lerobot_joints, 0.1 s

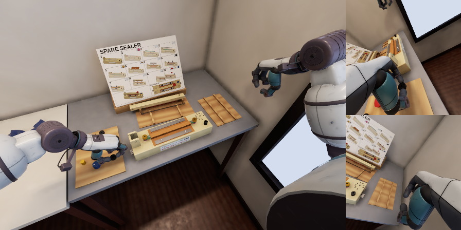R joints 10 43 38 129 46 -100 15, 471 -558 1080, 0 -1 -100, 97 -25 1, 10, tips 24 37 133, 26 80 136, 9 55 92. L joints 84 51 -95 113 84 -42 -26, 545 69 866, -1 0 -100, -13 99 0, 9, tips 24 -36 133, 26 -77 136, 9 -54 83. Torso joints 524. Base. Head -24 48. Camera 154 -32 1496, 61 -27 -75, -41 -91 0
{"right_j1.pos": 10.0, "right_j2.pos": 43.0, "right_j3.pos": 38.0, "right_j4.pos": 129.2, "right_j5.pos": 46.3, "right_j6.pos": -100.0, "right_j7.pos": 14.5, "right_grip.pos": 9, "right_thumb_x.pos": 24.3, "right_thumb_y.pos": 36.9, "right_thumb_z.pos": 133.4, "right_index_x.pos": 26.0, "right_index_y.pos": 80.2, "right_index_z.pos": 135.8, "right_middle_x.pos": 8.9, "right_middle_y.pos": 54.7, "right_middle_z.pos": 92.4, "left_j1.pos": 84.5, "left_j2.pos": 50.6, "left_j3.pos": -94.6, "left_j4.pos": 112.6, "left_j5.pos": 84.5, "left_j6.pos": -41.6, "left_j7.pos": -25.6, "left_grip.pos": 7, "left_thumb_x.pos": 24.1, "left_thumb_y.pos": -36.0, "left_thumb_z.pos": 133.0, "left_index_x.pos": 26.3, "left_index_y.pos": -76.6, "left_index_z.pos": 135.5, "left_middle_x.pos": 8.8, "left_middle_y.pos": -53.6, "left_middle_z.pos": 83.1, "t1.pos": 523.6, "forward.pos": 0.0, "left.pos": 0.0, "turn_left.pos": 0.0, "pan.pos": -24.0, "tilt.pos": 48.4}

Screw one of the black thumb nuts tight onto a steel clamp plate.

{"right_j1.pos": 9.9, "right_j2.pos": 42.9, "right_j3.pos": 38.0, "right_j4.pos": 129.1, "right_j5.pos": 46.2, "right_j6.pos": -99.9, "right_j7.pos": 14.5, "right_grip.pos": 8, "right_thumb_x.pos": 24.3, "right_thumb_y.pos": 37.0, "right_thumb_z.pos": 133.4, "right_index_x.pos": 25.9, "right_index_y.pos": 80.2, "right_index_z.pos": 135.7, "right_middle_x.pos": 8.9, "right_middle_y.pos": 54.7, "right_middle_z.pos": 92.5, "left_j1.pos": 87.7, "left_j2.pos": 51.4, "left_j3.pos": -94.0, "left_j4.pos": 114.9, "left_j5.pos": 86.5, "left_j6.pos": -43.8, "left_j7.pos": -23.9, "left_grip.pos": 0, "left_thumb_x.pos": 24.7, "left_thumb_y.pos": -39.3, "left_thumb_z.pos": 131.8, "left_index_x.pos": 27.4, "left_index_y.pos": -73.2, "left_index_z.pos": 134.0, "left_middle_x.pos": 8.8, "left_middle_y.pos": -53.5, "left_middle_z.pos": 80.5, "t1.pos": 524.5, "forward.pos": 0.0, "left.pos": -0.1, "turn_left.pos": 0.0, "pan.pos": -24.0, "tilt.pos": 48.4}
